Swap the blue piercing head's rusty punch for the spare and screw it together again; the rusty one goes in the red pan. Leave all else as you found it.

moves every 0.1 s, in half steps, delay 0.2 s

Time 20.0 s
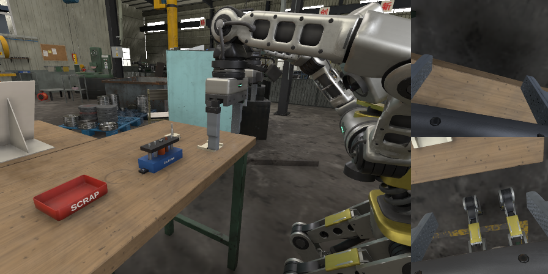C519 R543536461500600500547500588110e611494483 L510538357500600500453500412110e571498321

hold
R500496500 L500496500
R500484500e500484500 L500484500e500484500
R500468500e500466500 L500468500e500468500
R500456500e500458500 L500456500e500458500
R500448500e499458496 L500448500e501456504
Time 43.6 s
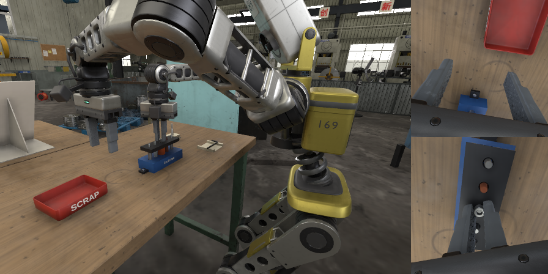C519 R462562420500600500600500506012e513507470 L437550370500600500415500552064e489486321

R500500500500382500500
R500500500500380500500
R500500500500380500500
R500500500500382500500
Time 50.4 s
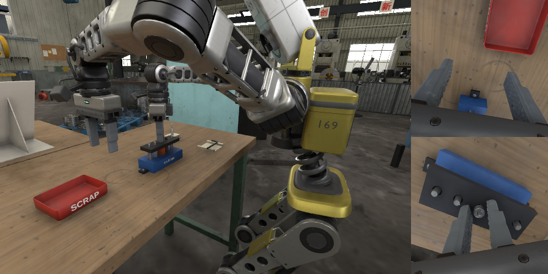C519 R461562420500600500510500600020e513509470 L437550370500600500415500552064e489486321

R500500500500616500500
R500500500500616500500
R502500500500616500500
R500500500500616500500
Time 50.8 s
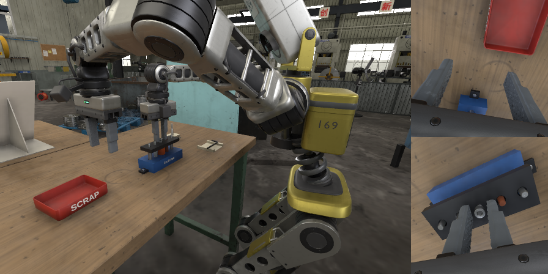C519 R461562420500600500582500557020e513507470 L437550370500600500415500552064e489486321

R500500500500616500500
R500500500500616500500
R500500500500614500500
R500500500500614500500
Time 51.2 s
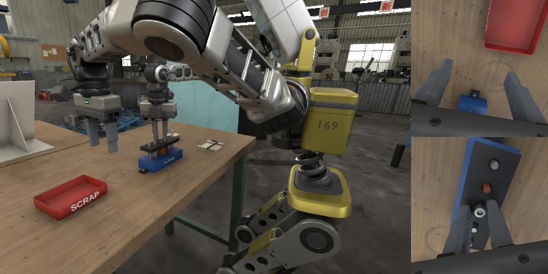C519 R461562420500600500596500473020e514505469 L437550370500600500415500552064e489486321

R500500500500616500500
R500500500500616500500
R500500500500616500500e505482495
R500498500500616500500
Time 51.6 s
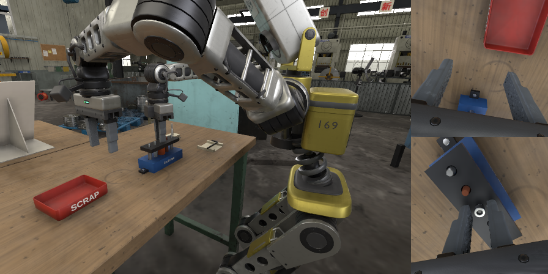C519 R461562420500600500542500409020e514504469 L437550370500600500415500552064e489486321

R500498500500616502500
R500500500500616500500
R500500500500616500500
R500500500500616500500
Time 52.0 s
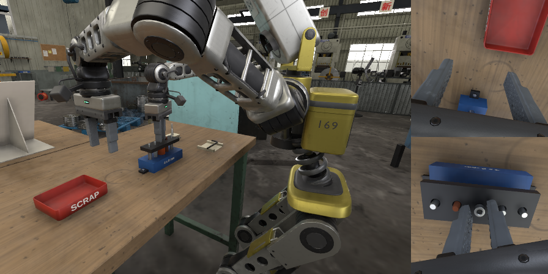C519 R461562420500600500458500409020e515500468 L437550370500600500415500552064e489486321

R500500500500614500500
R500500500500614500500
R500500500500608500500
R500500500500568500500
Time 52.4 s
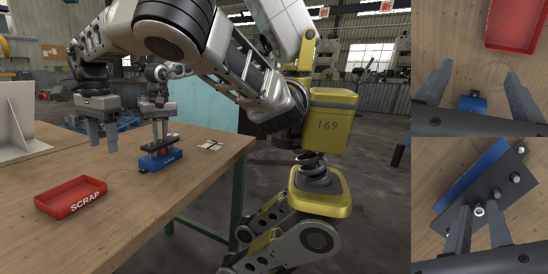C519 R461562420500600500404500473020e516497466 L437550370500600500415500552064e489486321

R500500500500524500500
hold
R500500500
R500500500500492500480
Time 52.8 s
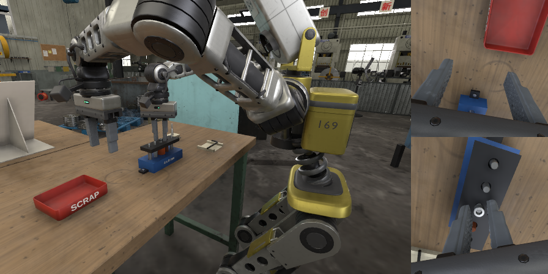C519 R461562420500600500400500504020e516496465 L437550370500600500415500552064e489486321

R500500500500454500500
R500500500500412500500
R500500500500392500500
R500500500500388500500
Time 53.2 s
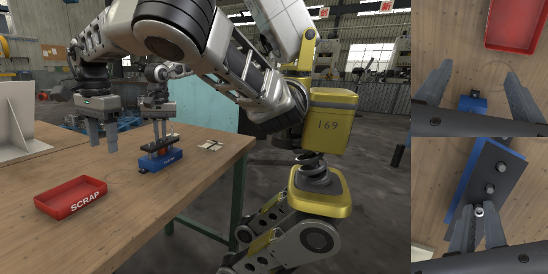C519 R462562419500600500405500470012e516497466 L437550370500600500415500552064e489486321

R500500500500388500500
R500500500500388500500
R500500500500388500500
R500500500500388500500
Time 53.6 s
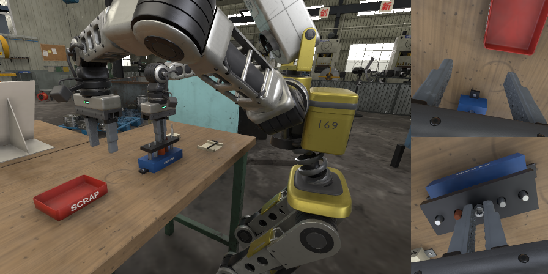C519 R462562419500600500459500409012e515501468 L437550370500600500415500552064e489486321

R500500500500388500500
R500500500500388500500
R500500500500388500500
R500500500500388500500
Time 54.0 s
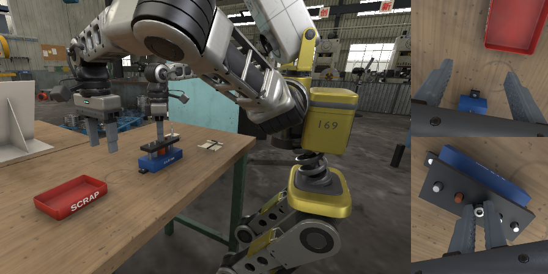C519 R462562419500600500541500409012e514503469 L437550370500600500415500552064e489486321

R500500500500388500500e498504500
R500500500500390500500
R500500500500390500500
R500500500500388500500
